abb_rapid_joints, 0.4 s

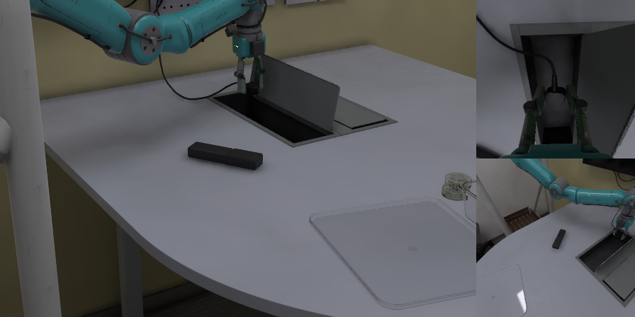R joints -21 51 48 0 -96 -69, 1032 288 804, 6 3 -100, 100 1 6, 38. Camera 41 -1258 1398, 48 78 -40, 85 -52 1
MoveAbsJ [-21.5,51.4,48.1,0.1,-95.7,-68.9], vmax, fine, tool0;
g_MoveTo 38.2;

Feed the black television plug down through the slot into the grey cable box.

MoveAbsJ [-21.5,50.9,47.5,-0.1,-93.9,-68.4], vmax, fine, tool0;
g_MoveTo 26.0;
